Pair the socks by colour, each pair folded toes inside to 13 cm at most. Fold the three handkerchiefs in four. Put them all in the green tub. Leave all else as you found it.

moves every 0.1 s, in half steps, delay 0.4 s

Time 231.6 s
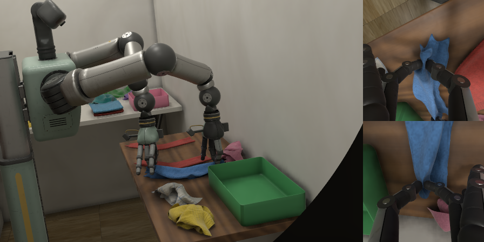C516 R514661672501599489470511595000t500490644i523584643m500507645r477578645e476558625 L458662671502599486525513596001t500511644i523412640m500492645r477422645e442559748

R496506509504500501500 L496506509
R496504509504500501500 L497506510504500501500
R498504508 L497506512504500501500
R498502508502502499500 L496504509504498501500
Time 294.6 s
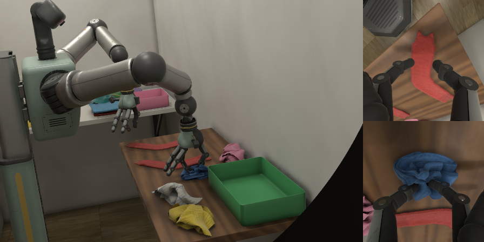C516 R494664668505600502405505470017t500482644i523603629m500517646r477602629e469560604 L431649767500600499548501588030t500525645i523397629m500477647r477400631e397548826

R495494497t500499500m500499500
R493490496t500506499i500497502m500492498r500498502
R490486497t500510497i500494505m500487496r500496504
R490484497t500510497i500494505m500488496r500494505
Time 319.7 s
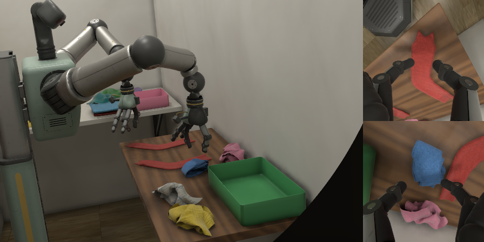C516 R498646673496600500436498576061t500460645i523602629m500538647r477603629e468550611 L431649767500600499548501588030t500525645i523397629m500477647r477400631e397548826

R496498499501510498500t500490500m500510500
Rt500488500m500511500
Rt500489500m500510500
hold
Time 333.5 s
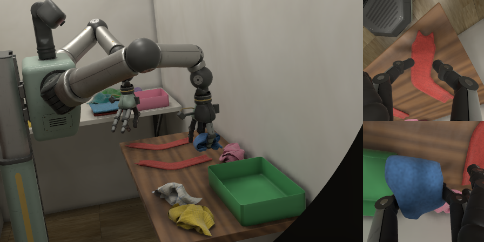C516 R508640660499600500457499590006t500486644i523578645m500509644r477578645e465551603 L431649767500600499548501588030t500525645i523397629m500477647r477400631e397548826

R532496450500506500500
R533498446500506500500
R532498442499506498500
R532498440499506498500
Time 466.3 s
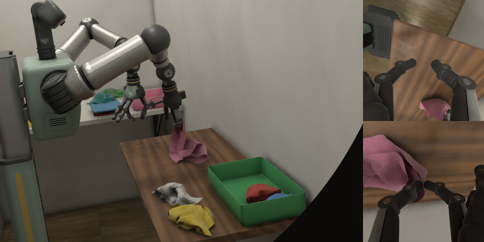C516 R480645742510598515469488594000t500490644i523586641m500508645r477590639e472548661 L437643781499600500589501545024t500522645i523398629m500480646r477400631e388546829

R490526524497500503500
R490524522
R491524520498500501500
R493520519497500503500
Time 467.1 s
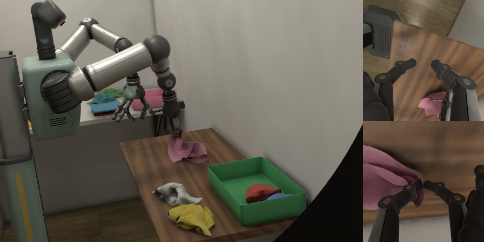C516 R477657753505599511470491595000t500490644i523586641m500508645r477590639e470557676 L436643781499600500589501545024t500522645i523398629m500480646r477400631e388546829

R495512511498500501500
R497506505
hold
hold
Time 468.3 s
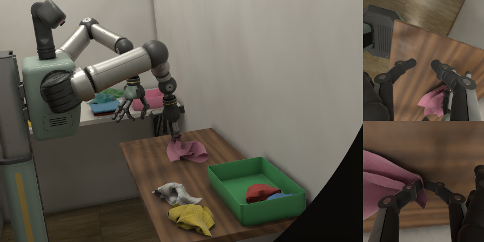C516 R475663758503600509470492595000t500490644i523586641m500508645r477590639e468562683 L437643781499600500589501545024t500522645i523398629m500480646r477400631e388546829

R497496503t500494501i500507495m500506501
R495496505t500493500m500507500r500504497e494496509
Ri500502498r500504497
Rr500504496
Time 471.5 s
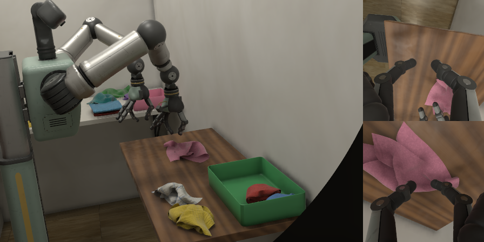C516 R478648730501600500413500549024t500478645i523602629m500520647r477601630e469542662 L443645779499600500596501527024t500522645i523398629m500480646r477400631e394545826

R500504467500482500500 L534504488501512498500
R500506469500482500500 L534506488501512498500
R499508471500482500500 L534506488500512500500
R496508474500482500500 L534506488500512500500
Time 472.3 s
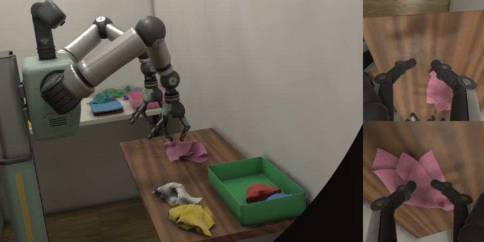C516 R478651715500600500402500518024t500478645i523602629m500520647r477601630e469539651 L459648775499600500600501507024t500522645i523398629m500480646r477400631e406546819

R497506487500490500500 L525504492500508500500
R497506489498490499500 L522504493500506500500
R498504493498492499500 L514502495501504498500
R497502497e507510498
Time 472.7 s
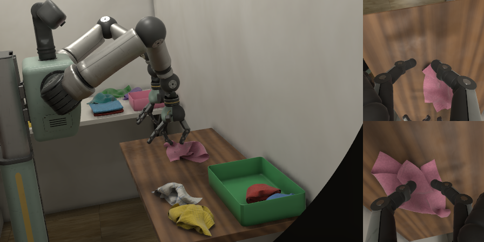C516 R478653711500600500400500510024t500478645i523602629m500520647r477601630e469539649 L464649773499600500600501502024t500522645i523398629m500480646r477400631e412545814

Re507510496
hold
L499498498
R503498497502498501500 L499498498500498500500t500499500
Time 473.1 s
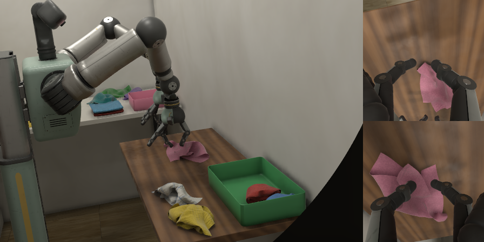C516 R478654710500600499400500504024t500478645i523602629m500520647r477601630e470540648 L468650772499600500600501498024t500522645i523398629m500480646r477400631e414546812

R510498494502492501500 L497498495500494500500
R515498491502486501500 L496498491500492500500
R517496490502484501500 L495498488500490500500
R520496489502482501500e508514486 L493498486500490500500
R520498489501480502500e513526481 L493498486500488500500
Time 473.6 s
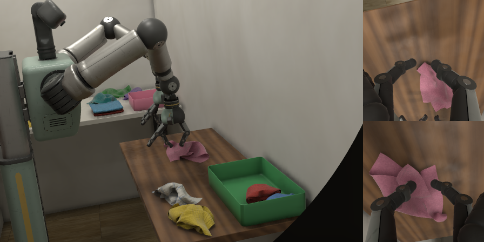C516 R479654709500600500400500501024t500478645i523602629m500520647r477601630e470540647 L468649772499600500600501500024t500522645i523398629m500480646r477400631e414546812

R520500487501478502500e511524482 L496498484500486500500
R522498487501476502500e505512489 L496500483500486500500
R524496488501474502500t500501500m500499500e504508491 L494498482500486500500t500498500m500502500r500498498
R524496488502474501500e507516487 L493498480500484500500t500495498i500502502m500506498r500499499
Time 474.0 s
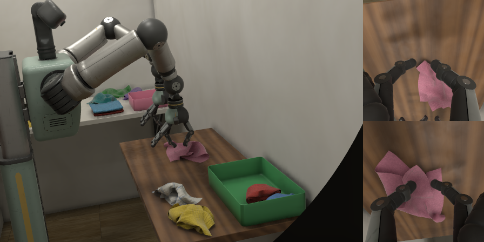C516 R483653708499600501401499490024t500478645i523602629m500520647r477601630e472542643 L467649770499600500600501507024t500521645i523398629m500480646r477400631e415546812

R524498488502472501500e507516487 L495498478500482500500t500499500i500499500m500501500r500497498
R524500488501470502500 L496500474500482500500r500496496
R524498488501470502500 L496498474500482500500r500497497
R523498490503468503500e507518496 L496498474500480500500
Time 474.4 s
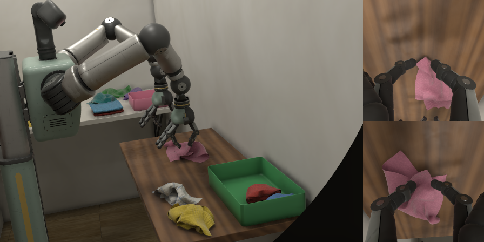C516 R488653705497600502405498469023t500479645i523602629m500519647r477601630e473545640 L466649766499600500598501519020t500520645i523398629m500482646r477401632e416547811

R521496491503468503500e508520494 L497498472498478499500
R519498490501466502500 L498500468499478498500
R519498492501466502500 L499500465497476497500
R516498494503466503500e507514506 L500500461497474497500
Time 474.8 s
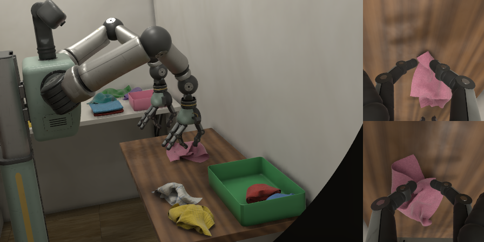C516 R493653703495600503413497451022t500479645i523602629m500519647r477601630e474547638 L466649761499600500595501531020t500520645i523397629m500482646r477398629e418547808

R514498493503464503500e508518502 L501502455497474495500
R512500493503464503500 L502504451497474495500
R509500496503464503500t500501500m500498500r500501499 L503502449495472495500
R506498500501464502500t500504499i500498502m500493498r500499500e505510514 L503504447495472497500
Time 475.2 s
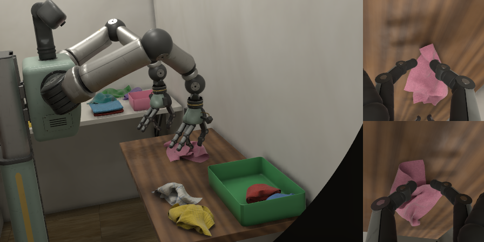C516 R498653701491600503428495431022t500479645i523602629m500519647r477601630e474548638 L466650754501600498588500548020t500520645i523397629m500482646r477397629e421549806

R502498501501466502500t500501500i500501500m500498500r500501499 L504506445495474497500
R500502500503470503500m500501500r500504497 L506506446497474495500
R498504499504472501500m500503501r500504496 L506506446497472495500e523506467
R497508503504474501500 L505506448497472495500
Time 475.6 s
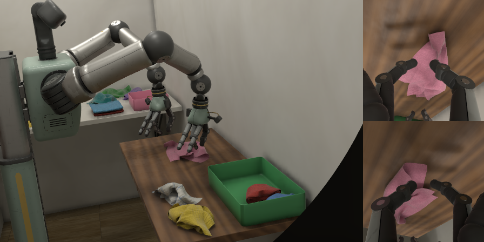C516 R501653700488599502450496414021t500480645i523602629m500518647r477601631e475550639 L467650743505600496576499565020t500520645i523397629m500482646r477397629e426551802

R495512505504476501500r500501499e505514514 L505506450497474495500
R496514507503478503500e510526509 L504508453495474497500
R496514507503480503500e510528509 L505508458495474497500
R497514505502480501500 L506508462497476495500
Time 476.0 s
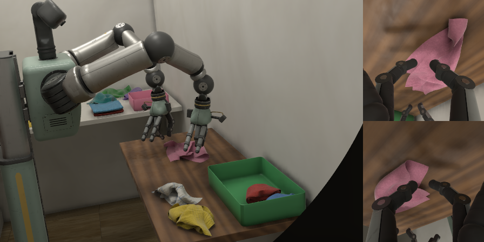C516 R501654701485599502473498404019t500481645i523602630m500518646r477602629e475550641 L469652730509599495559498581020t500520645i523397629m500482646r477397629e431553794

R497512503502480501500 L504508468497476495500
R497506503504484501500 L501508471497476495500
R496504501502490501500 L502508478497480497500
R496502499 L502506484497484497500
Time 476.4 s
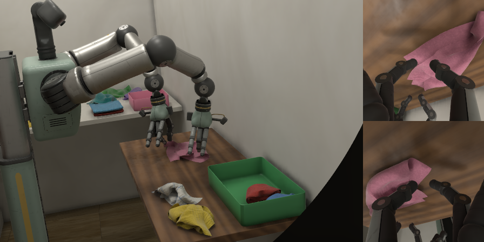C516 R501657702483599502487499401019t500481645i523601630m500518647r477603629e477555642 L470654722512599495545499589020t500520645i523397629m500482646r477397629e435556787

R498502499 L501506488499488498500
R498500501500500500500 L501508490500492500500
R498500501 L500508492500496500500
L502508494
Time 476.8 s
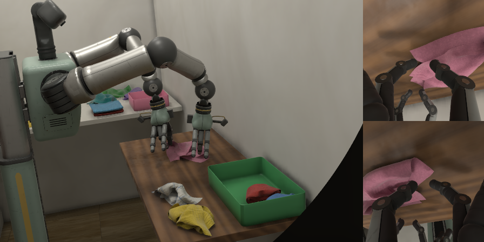C516 R500659702483598501497501400019t500481645i523601630m500518647r477603629e477555643 L471656716515599495530500596020t500520645i523397629m500482646r477397629e437558784

L501508496498498499500
R498498499 L499508496
L499506498500498500500
L499506498
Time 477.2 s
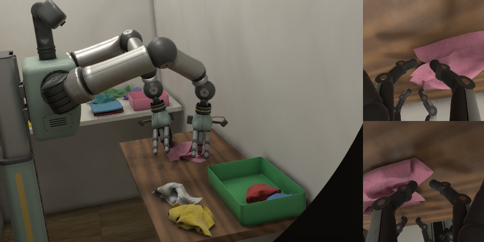C516 R500660702483598501497501400019t500481645i523601630m500518647r477603629e477555643 L472658714516599496524500597020t500520645i523397629m500482646r477397629e439560781

L501504498
hold
hold
hold
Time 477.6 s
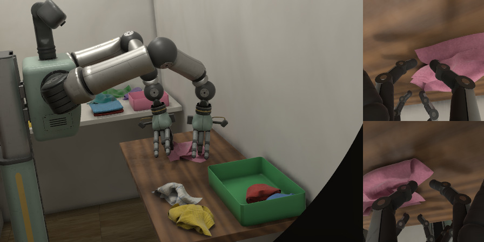C516 R500660702483598501497501400019t500481645i523601630m500518647r477603629e477555643 L472660713516599495523501597020t500520645i523397629m500482646r477397629e439561780

hold
L498498501
L497498503
hold
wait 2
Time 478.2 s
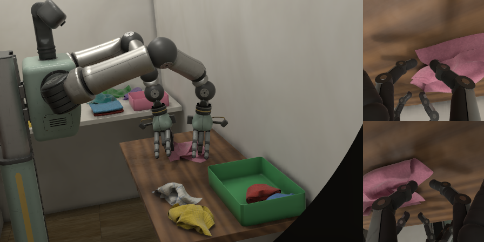C516 R500660702483598501497501400019t500481645i523601630m500518647r477603629e477555643 L473661713516599495523501597020t500520645i523397629m500482646r477397629e439561780

R498508501 L499506502
R497516503 L499516502
R497522503 L501524502
R497524503 L501524502
R498522501 L501524504
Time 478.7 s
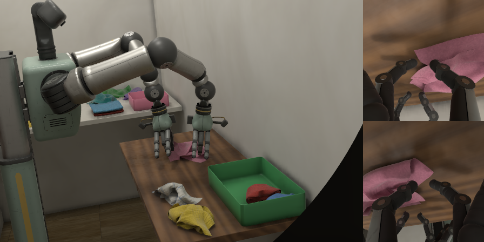C516 R500660702483598501497501400019t500481645i523601630m500518647r477603629e477556643 L473661713516599495523501597020t500520645i523397629m500482646r477397629e439562781

R498516501 L499520504
R498508501
R498502501
L498500499
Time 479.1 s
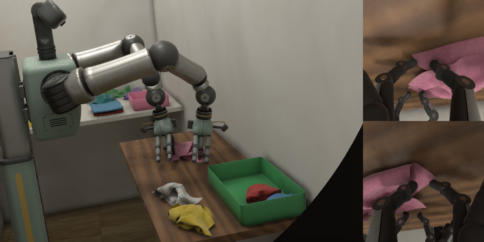C516 R500666703482598501497501400019t500481645i523601630m500518647r477603629e478559645 L473667714516599495523501597020t500520645i523397629m500482646r477397629e440565780

hold
hold
hold
R498500499
R498502499 L498502501
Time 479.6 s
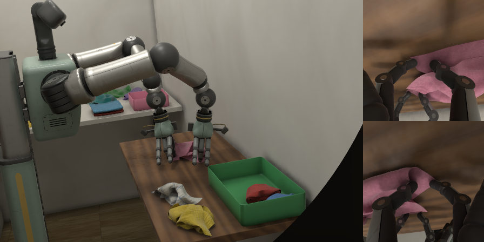C516 R500667703483598501497501400019t500481645i523601630m500518647r477603629e478560645 L473668714516599496523501597020t500520645i523397629m500482646r477397629e440566780

R496504499
R496504501 L498504499
hold
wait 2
Rt500499501
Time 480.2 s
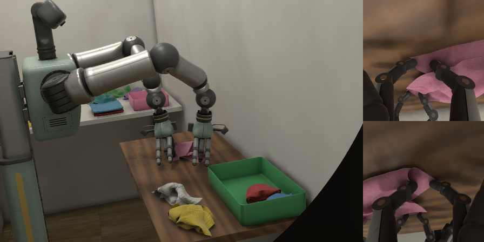C516 R500667703483598501497501400019t500481645i523601630m500517646r477603629e478560645 L473668714516599496523501597020t500520645i523397629m500482646r477397629e441566780

Ri500501499 Lt500498500m500502500
Rt500503499m500494498r500498502 Lt500497499i500502501m500505499r500501501
Rt500507498i500497502m500488496r500494505 Lt500493498i500504504m500510497r500505504
Rt500509497i500494505m500486495r500494505 Lt500491497i500506505m500514495r500506505
Ri500493506r500494505 Lt500492498i500506505r500506505
Rt500507498i500495504m500494498r500494505 L498502499t500493498i500506505m500507497r500506505
R498498499t500505499i500496503m500496499r500493505 L498498499t500495499i500506505m500504499r500506505
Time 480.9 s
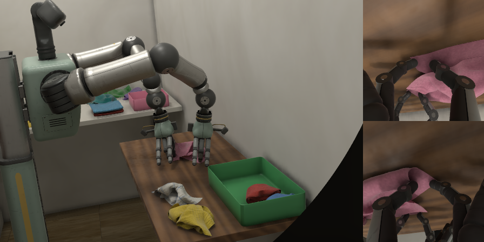C516 R500667703483599502497501400015t500482644i523601631m500515645r477602630e478560645 L474668714516599496523500597016t500518644i523398630m500485646r477398629e441566780

Ri500496502r500493505 Lt500496499i500507505m500504499r500507505
Rt500504499i500497502m500496499r500494504 Lt500496499i500506504r500507504
Rt500505499i500498501m500495499r500494503 Lt500495499m500505499r500505503
Ri500496502r500496502 Li500504502r500506503
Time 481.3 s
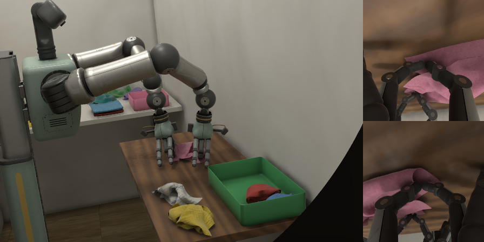C516 R500668703483598501497501400000t500489642i523592638m500504642r477594636e478560645 L474668714516599496523501597000t500510642i523405635m500495642r477405636e441567780

R498496501t500497502i500514489m500507504r500516488 L498496501t500504503i500486489m500494504r500485489
R498494501t500498501i500515489m500504502r500517488 L498492501t500503501m500497502
R498490501t500499501i500511492m500501501r500511492 L498488499t500501500i500489492m500500501r500488491
R498486499t500499500i500504497m500501500r500504497 L498486499t500501500i500496497m500499500r500496496
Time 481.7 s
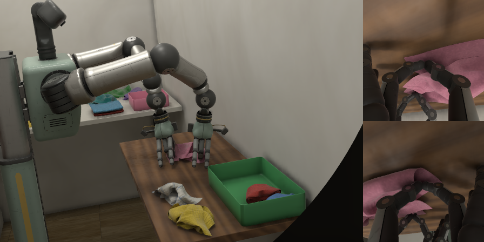C516 R500668703483598501497501400000t500490643i523588640m500504643r477586641e478560645 L474668714516599495523501597000t500509643i523412640m500495643r477413641e441567780

R498484499t500497501m500504501r500502498 L498486501t500502501i500499499m500496501r500498498
R498484499501504498500t500494501i500501498m500508501 L498490501501494502500t500507501i500499499m500491501
R498484499501506498500t500496501i500502498m500505501r500503498 L498494501501488504500t500503501m500495501
R499484496501508498500t500494501i500503497m500506501r500503497 L498496501501484504500t500505501m500494501
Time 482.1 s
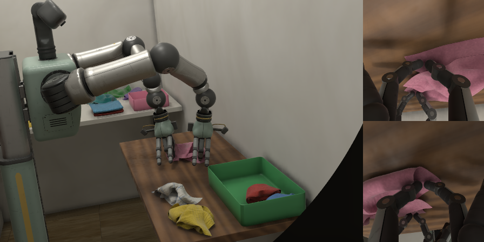C516 R500666703483598501497501400001t500489644i523601631m500508645r477601631e478559645 L474667714516599495523501597001t500511644i523399630m500493645r477400631e440566780

R502484494498510499500t500497500i500503498m500502500r500502498 L497496503500482506500t500502500m500497500
R504486491498510499500t500495500m500505500 L495496505500480506500t500505500m500495500
R506486491501510498500t500498500i500502498m500502500 L497498505502480507500t500502500m500499500
R505486487501510498500t500496500m500504500 L497498503502482507500t500504500m500496500
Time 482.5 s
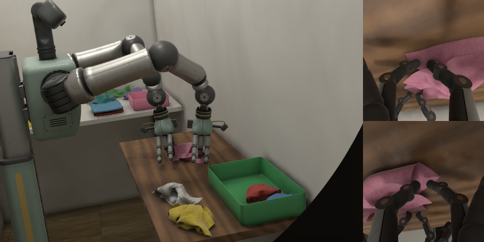C516 R500663703484599502494501400011t500485645i523600632m500514646r477601630e477558643 L473665714514599497517501598011t500515645i523399631m500486646r477398629e440565779

R508486486499508498500t500498500i500501499m500502500 L496498501500484506500t500502500m500498500e502490486
R508486486499508498500t500496500m500504500 L497502503t500505500m500495500
R508488486499508498500t500498500m500502500 L498504501499496502500t500507500m500493500
R507488487501508498500t500497500m500503500 L498508501
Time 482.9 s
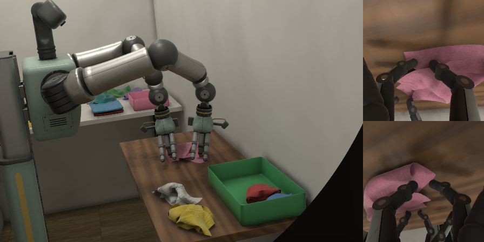C516 R502660701485599503487501401019t500481645i523602630m500518646r477603629e477556640 L473665715510600500503500600018t500519645i523399631m500483647r477398629e441566778

R507492489500506500500 L498508501500498500500
R504494493498504499500 Lm500499500
L498500499
hold
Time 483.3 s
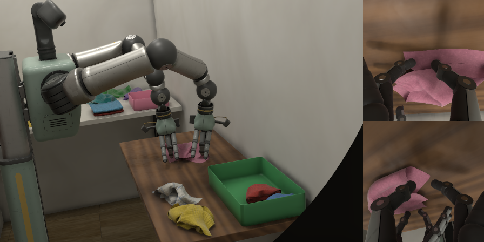C516 R504658698486599503481500402026t500477645i523602629m500521646r477603629e477555637 L473665715507600500496500600030t500524645i523399631m500477647r477398629e441565777

L498500501
hold
hold
hold
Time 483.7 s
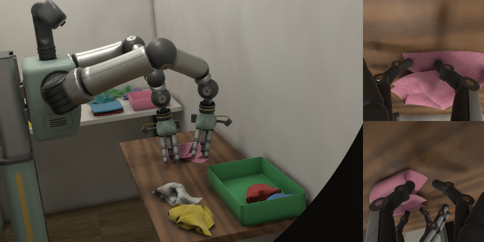C516 R505657696487599503478500402029t500476645i523603629m500523646r477603629e476555637 L473667715507600500496500600035t500527645i523399631m500474647r477398629e441566776

R497500503
hold
R498498501
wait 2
L498500501
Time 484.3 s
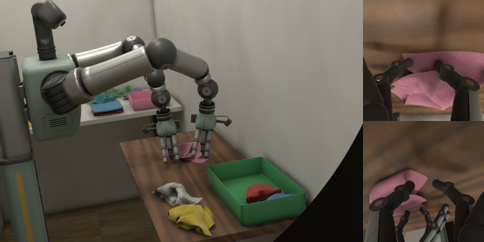C516 R505657697487599503478500402029t500476645i523603629m500523646r477603629e476555637 L473667715507600500496500600035t500527645i523399631m500474647r477398629e441566777

L498504501
L498506501t500501500
L498506501
L498506501
L498508501m500499500
Lt500501500
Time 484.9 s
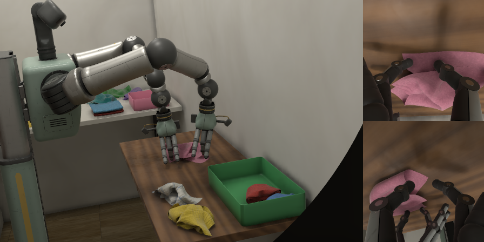C516 R505657697487599503478500402029t500476645i523603629m500523646r477603629e476555637 L473667715507600500496500600035t500527645i523399631m500474647r477398629e441566777

hold
L498506501m500498501
Lt500502501
hold
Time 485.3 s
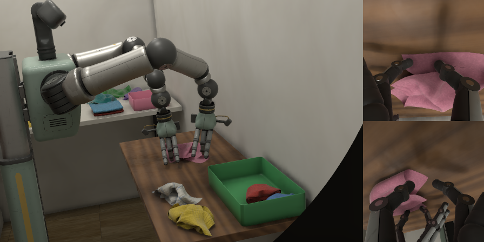C516 R505657697487599503478500402029t500476645i523603629m500523646r477603629e476555637 L473668715507600501496500600035t500527645i523399631m500474646r477398629e442567776

Lm500497501
Lt500503501
Li500498498
Lm500496501
hold
Li500497497
Lt500504501m500496501
Lt500503501i500498498m500497501
Lt500499500m500502500
L498506501t500495499i500500499m500507498r500503503
Lt500493498i500503503m500511497r500506505
Lt500493499i500506505m500510498r500506505
Lt500493499i500506505m500507499r500506505
Lt500494499i500506504r500506505
L499506498t500494499i500505503m500504499r500507505
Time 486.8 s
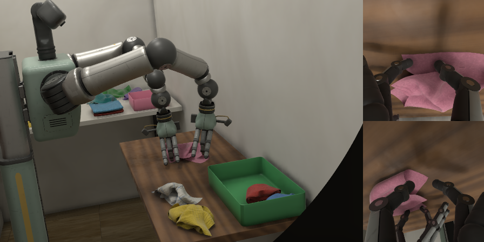C516 R505657697487599503478500402029t500476645i523603629m500523646r477603629e476555637 L473668715507600501496499600031t500526644i523402633m500478645r477399630e442567776

Lt500496500i500503502m500501501
Lt500498501i500504502m500498502r500501501
Lt500499501i500502501m500497502r500501500
Lt500500501i500499499m500497501r500499499
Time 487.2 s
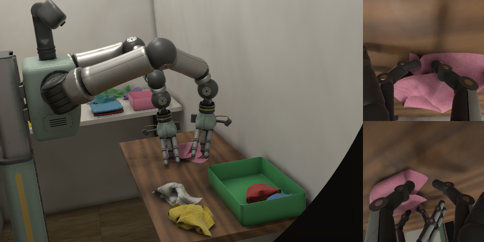C516 R505657697487599503478500402029t500476645i523603629m500523646r477603629e476555637 L473668715507600501496499600017t500521643i523409639m500486644r477406637e442567776

L496506499i500492494m500496501r500494495
Lt500501501i500487491m500495501r500489491
Lt500503501i500487490m500497501r500489491
Lt500502501m500497501
Lt500499500i500498498m500502500r500498498
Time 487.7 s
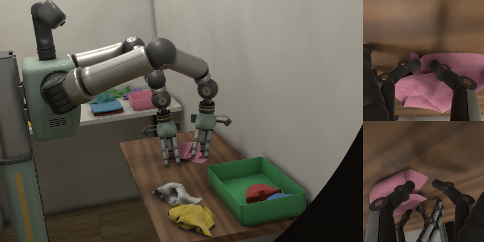C516 R505657697487599503478500402029t500476645i523603629m500523646r477603629e476555637 L473668715507600501496499600017t500520644i523412640m500485645r477410639e442567776

Lt500496499i500502501m500507498r500503503
Lt500495499i500505504m500509498r500506505
Lt500495499i500506505r500506505
Lt500495499i500505503r500506505
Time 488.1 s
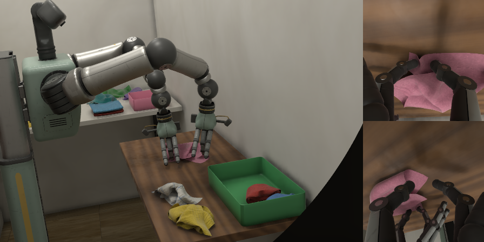C516 R505657697487599503478500402029t500476645i523603629m500523646r477603629e476555637 L473668715507600501496499600019t500521644i523400631m500484645r477398630e442567776

Lt500495499i500503502m500503499r500507505
Lt500495500i500503502r500507504
Li500506503m500502500r500507504
Lt500496500i500505503m500502500r500507504
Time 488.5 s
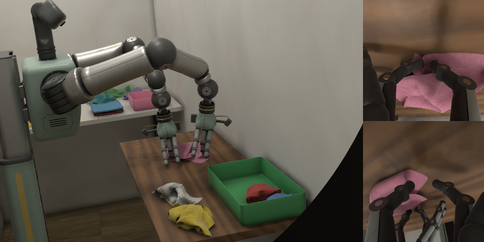C516 R505657697487599503478500402029t500476645i523603629m500523646r477603629e476555637 L473668716507600501496499600008t500518643i523408638m500492643r477405635e442567776

Lt500496500i500504502m500502500r500507504
Lt500496499i500505502m500503499r500507504
L497506497t500496499i500504502r500506503
Lt500496499i500504502r500505502
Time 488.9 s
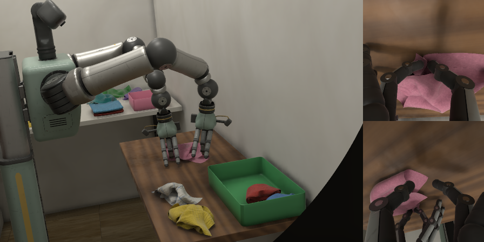C516 R505657697487599503478500402029t500476645i523603629m500523646r477603629e476555637 L473668716507600501496499600004t500515643i523413641m500494643r477412640e442567776

Li500504502
hold
hold
hold
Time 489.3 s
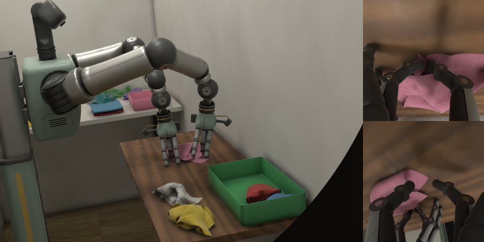C516 R505657697487599503478500402029t500476645i523603629m500523646r477603629e476555637 L473668715507600501496499600001t500514643i523419644m500495643r477421644e442567776

L498508499
hold
L496506499
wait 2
R496498501
R490502506501492498500m500499500
R484508512501486498500t500502500
R481512516501480498500t500503499m500497499r500499501
R479516517501476498500t500506498i500496504m500492498r500495504
